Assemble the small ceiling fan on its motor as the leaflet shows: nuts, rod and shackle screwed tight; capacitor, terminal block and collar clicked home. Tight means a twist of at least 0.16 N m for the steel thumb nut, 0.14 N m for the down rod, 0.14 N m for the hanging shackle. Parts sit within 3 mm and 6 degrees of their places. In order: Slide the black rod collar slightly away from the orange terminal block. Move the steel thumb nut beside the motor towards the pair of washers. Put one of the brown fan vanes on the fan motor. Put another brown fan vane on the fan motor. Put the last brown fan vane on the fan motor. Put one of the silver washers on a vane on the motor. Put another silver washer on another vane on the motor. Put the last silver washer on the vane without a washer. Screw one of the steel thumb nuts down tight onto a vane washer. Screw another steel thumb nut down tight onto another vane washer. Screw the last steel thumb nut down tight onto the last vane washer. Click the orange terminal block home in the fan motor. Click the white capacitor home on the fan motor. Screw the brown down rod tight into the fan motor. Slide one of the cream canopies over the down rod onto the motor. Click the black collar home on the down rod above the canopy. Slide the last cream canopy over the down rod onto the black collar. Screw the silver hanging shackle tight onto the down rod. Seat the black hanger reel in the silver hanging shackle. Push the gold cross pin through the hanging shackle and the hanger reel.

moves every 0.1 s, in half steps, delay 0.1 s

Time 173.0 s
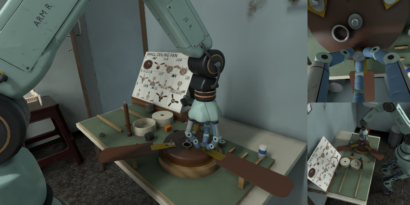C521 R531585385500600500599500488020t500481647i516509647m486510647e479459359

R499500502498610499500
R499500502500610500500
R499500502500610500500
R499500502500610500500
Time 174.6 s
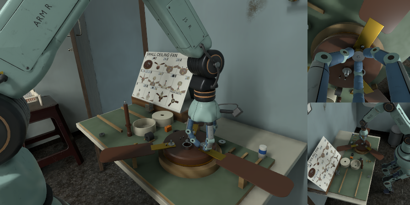C521 R531585385500600500422500438020t500481647i515509647m484508647e479459359

R502500501500488500500t500502499i498499499m502498499
R500500500500472500500t500499500i501501500m499500500
R500500500500440500500t500497500i503501500m498501500
R500500500502408501500t500496500i503501500m497502500
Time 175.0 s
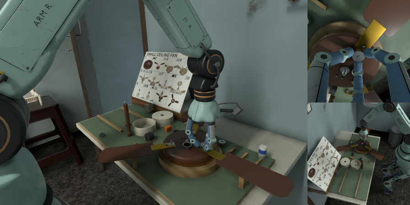C521 R531585385500600500439500421024t500479647i517511647m482508647e479459359

R502500501502394501500
R502500501500392500500t500499500
R500502500500390500500i501499500m498502500
R498500499502390501500m499501500
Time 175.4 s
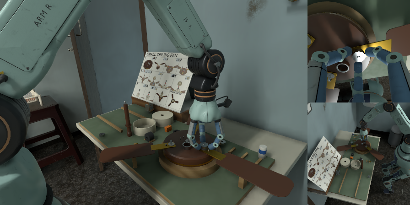C521 R531585385500600500514500401029t500477647i518512647m480510647e479459359

R500500500502390501500
R500500500502390501500i501500500
R500500500500390500500
R500500500500390500500
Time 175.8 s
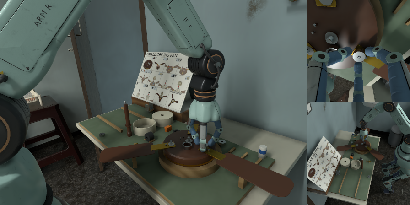C521 R531585385500600500582500443029t500477647i519511647m480511647e479459359

R500500500502392501500m501501499
R500500500502390501500
R500500500500390500500
R500500500500390500500
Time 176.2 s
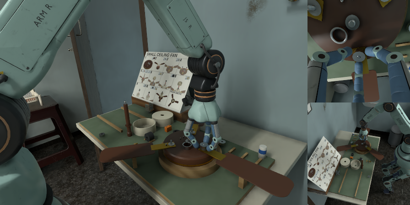C521 R531585385500600500598500521029t500477647i520511647m481512646e479459359

R500500500502390501500
R500500500502390501500
R500500500500390500500
R500500500500390500500
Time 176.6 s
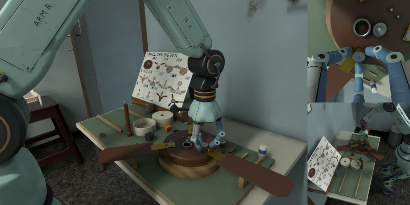C521 R531585385500600500542500591029t500477647i520511647m481512646e479459359

R500500500500392500500
R500500500500390500500
R500500500500390500500
R500500500500392500500
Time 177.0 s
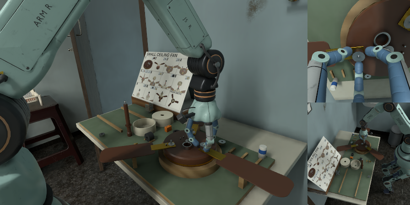C521 R531585385500600500472500596029t500477647i520511647m481512646e479459359

R500500500502392501500
R500500500502390501500
R500500500500392500500
R500500500500390500500
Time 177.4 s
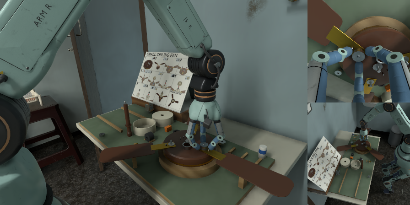C521 R531585385500600500407500536029t500477647i520511647m481512646e479459359

R500500500500390500500
R500500500500400500500
R500500500500438500500
R500500500500476500500
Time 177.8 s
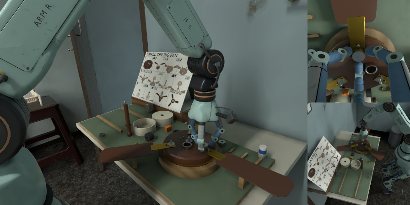C521 R531585385500600500402500479029t500477647i520511647m481512646e479459359

hold
hold
R500500500500504500500t500505500i495497500m503498500
R500500500500506500500
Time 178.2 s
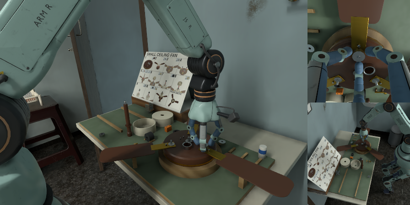C521 R531585385500600500402500478028t500478647i519511647m481511646e479459359

R500500500500508500500t500505500m503498500
R500500500500518500500t500501500i499500500m503498501
R500500500500554500500t500502499i497498499m501499500
R500500500500590500500t500506497i492496496m506496497
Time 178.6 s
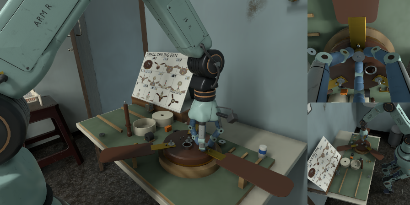C521 R531585385500600500400500508023t500480647i517509647m484510647e479459359

R500500500500606500500t500510495i486493493m510494494
R500500500500610500500t500512495i484492492m513492493
R500500500498610499500i485493492m512492493
R500500500498610499500m511491493
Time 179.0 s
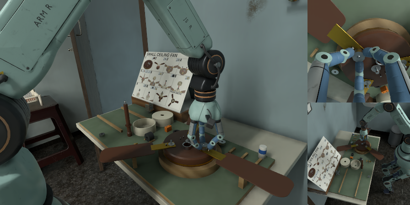C521 R531585385500600500437500578020t500482646i516508647m485511646e479459359

R500500500500610500500
R500500500500610500500
R500498500500610500500
R500498500500610500500
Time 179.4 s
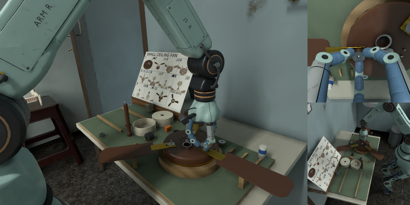C521 R531586385500600500504500600020t500482646i515508646m485510646e479459359

R500500500500610500500
R500498500500610500500
R500498500498610499500
R501500498498610499500
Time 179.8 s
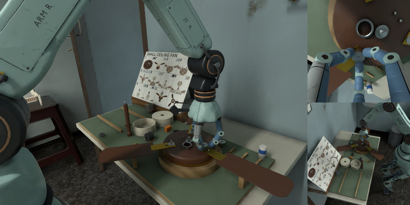C521 R531586385500600500582500557020t500482646i515508646m485510646e479459359

R501498498500610500500i486493493m511490493
R500498500500606500500
R500500500500592500500
R500500500500574500500
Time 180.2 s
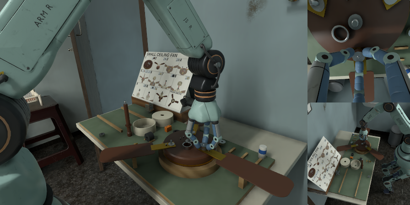C521 R531586385500600500599500488019t500482647i515508646m485510646e479459359

R500500500500568500500t500510496i488496495m507490495
R500500500500568500500t500508497i490497496m505491497
R500500500498566499500
R498498499498564499500t500509496i489495495m509491495
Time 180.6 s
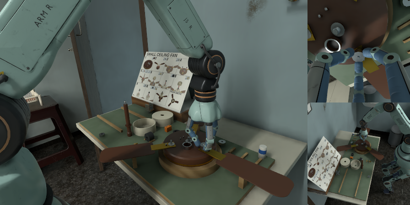C521 R531586385500600500585500447020t500482647i515509646m483509646e479459359

R498498499500566500500t500510495i489494495m510491494
R498500499500566500500i488493494m511491493
R498500499500566500500t500511495i487492493m512490493
R498498499500566500500i487493493
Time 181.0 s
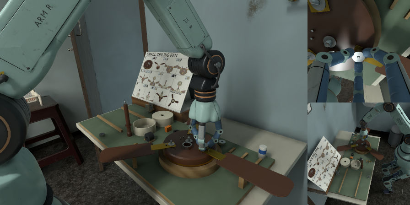C521 R531586385500600500549500413020t500482646i515509647m484509646e479459359

R498498499500566500500
R500498500498566499500
R500498500498566499500
R500500500500566500500
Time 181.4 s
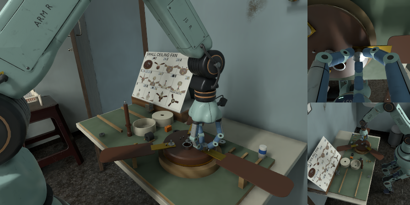C521 R531586385500600500496500400020t500482646i516507646m484510646e479459359

R498500499500566500500t500508496i491497496m507492495
R499498502500566500500t500509496i488499495m508491494
R499498502500564500500t500510496i485501495m509489494
R500500500499564502500t500511495i484501494m511487492
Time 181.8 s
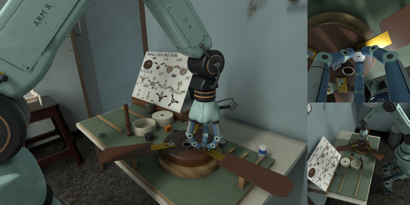C521 R531586385501600500455501411020t500482646i516506646m484511646e479459359

R497500500499548502500
R497500500500532500500
R499500502500524500500
R499500502500522500500
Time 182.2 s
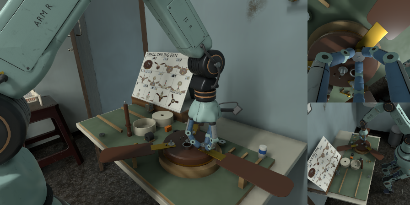C521 R531586385500600500430500429019t500482646i515506646m484510646e479459359

R499500502500520500500
R499500502500520500500i485500495m511487493
hold
R499500502502504501500
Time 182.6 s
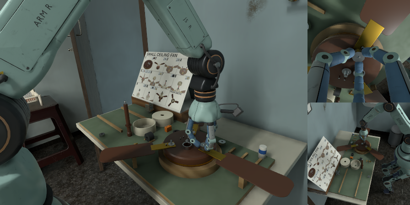C521 R531586385501600500422500437020t500482646i515508646m483509646e479459359

hold
hold
R499500502500488500500t500508496i490498495m509491494
R499500502500472500500t500503499i496499499m503497499
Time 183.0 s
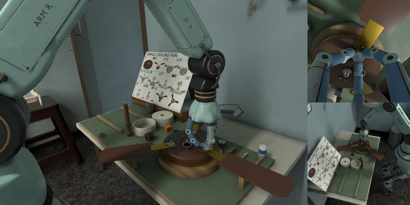C521 R531586385500600500424500435020t500482646i514509646m483509646e479459359

R497500503500444500500t500499500i501500500m499501500
R496500502500420500500t500497500i503501500m498502500
R497500500500406500500t500497500i503500500m497503500
R500500500502404501500m499501500
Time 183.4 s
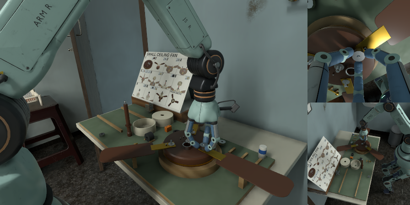C521 R531586385500600500467500405026t500479647i514514647m481510646e479459359

R503500503502406501500i503498500
R505500504500406500500i504497500
R505498504501404498500i507494501
R502500501502404501500i507496501
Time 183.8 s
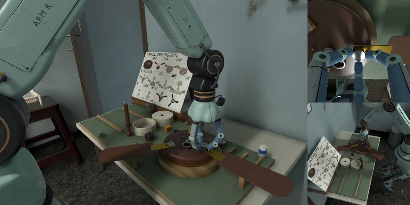C521 R531585385500600500537500407027t500478647i516513646m481511646e479459359

R500500500502406501500i504496500
R500500500500404500500i502499500
R500500500500404500500t500499500i501500500m500501500
R500500500502412501500
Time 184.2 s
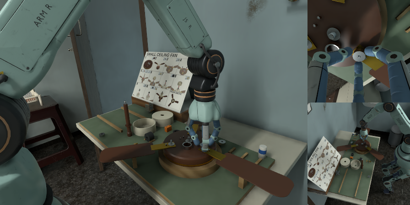C521 R531585385500600500589500454028t500478647i520511647m481511646e479459359

R500502500502446501500
R500504500500480500500m499500500
hold
hold
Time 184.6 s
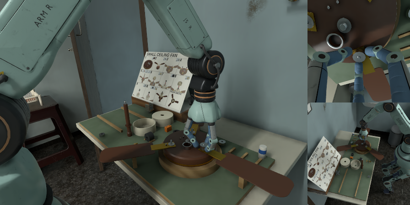C521 R531586385500600500597500477029t500477647i520511647m480511646e479459359

hold
R501500498t500505500i495498500m504498500
R503500500
R503500500500504500500t500505500m504498500
R500500500500508500500t500501500i499500500m504498500
R500500500500518500500t500505498i494497497m505497498
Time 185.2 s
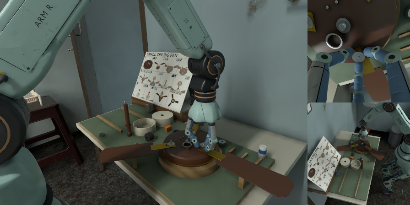C521 R531586385500600500597500475023t500481647i517510647m483510647e479459359

R500500500500528500500t500512494i485491492m513492492
R500500500500534500500t500518491i478487487m520488487
R500500500500536500500t500514493i482490490m515490491
R502500501500534500500i482491490
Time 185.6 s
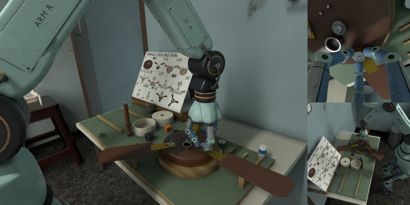C521 R531586385500600500589500455019t500482646i516509646m486510646e479459359

R502498501498534499500m513490492
R502498501498534499500t500515493i481490489m514489491
R502500501500534500500t500517492i479489488m516487490
R502500501500536500500t500518491i477488486m519486488
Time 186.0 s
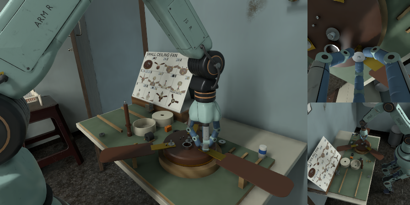C521 R531586385500600500575500434019t500482646i516508646m486510646e479459359

R502498501500536500500t500519490i476488485m520485487
R502498501501534498500
R502500501501534498500
R502498501498536499500
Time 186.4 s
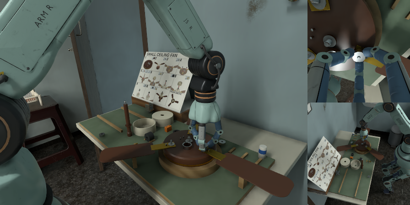C521 R531586385500600500556500417019t500482646i516508646m486510646e479459359

R502498501498534499500m518484486
R500500500500524500500
R498498499500516500500i476492486m518481485
R500498500500514500500
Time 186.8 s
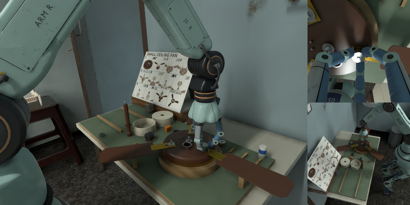C521 R531586385500600500537500407018t500483646i516505646m487512646e479459359

R500498500500512500500i475494486m517479486
R500498500500512500500
R500498500500512500500i475495486m516478486
R498498499500512500500
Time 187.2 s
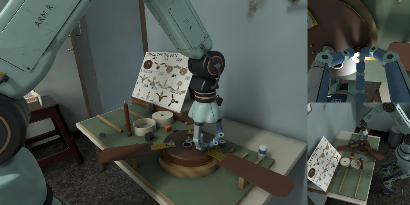C521 R531586385500600500527500404018t500483646i516505646m487512646e479459359

R498498499500512500500m516477485
R500498500500512500500
R500498500500512500500i475496486m515476485
R497498500500512500500
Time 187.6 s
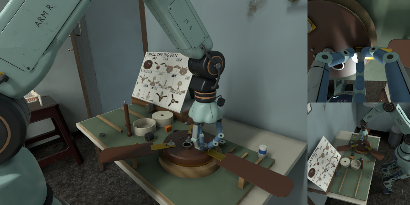C521 R531586385500600500520500402018t500482646i515506646m486511646e479459359

R497498500500512500500
R497500500500512500500
R497500500500514500500
R497498500500514500500t501519490i476495487m516475485
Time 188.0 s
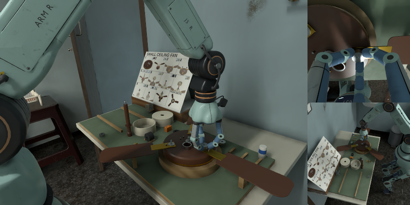C521 R531586385500600501511501401018t500482646i514507645m486511646e479459359

R497498500500512500500
R497500500500512500500
R497500500499512502500
R500500500500498500500
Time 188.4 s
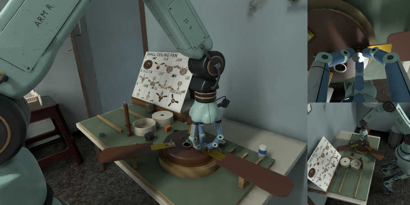C521 R531586385500600500502500400018t500482646i514507645m485511646e479459359

Rm516474484
Rt501519490i477496488m516474484
R499500502500500500500
hold
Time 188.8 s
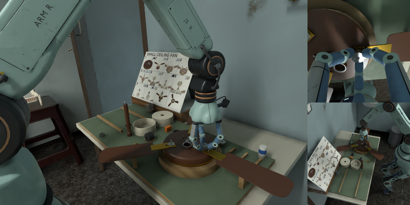C521 R532586385500600501506501400018t500482646i513508645m484510646e479459359

R497500500500500500500t500513494i486495493m513484490
R497500500499492502500t500503499i496499499m503496499
R499500502497488500500t500498500i501501500m499501500
Rt500497500i503502500m497502500
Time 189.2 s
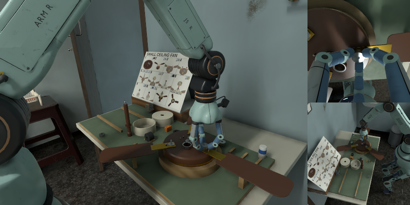C521 R531586385500600500512500401021t500481647i515508646m484511647e479459359

R500500500500498500500t500494500i505503500m495502500
Rt500494500i506504500m494502500
R500500500t500496500m496501500
R500492500500496500500
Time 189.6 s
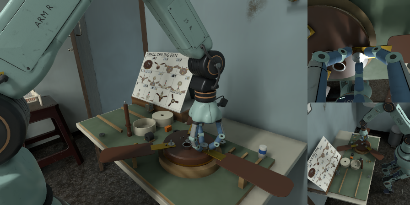C521 R531586385500600500512500401032t500475647i520511646m479513647e479459359

R502470504500484500500
R510454510502466501500
R521460525502442501500
R531476535500424500500
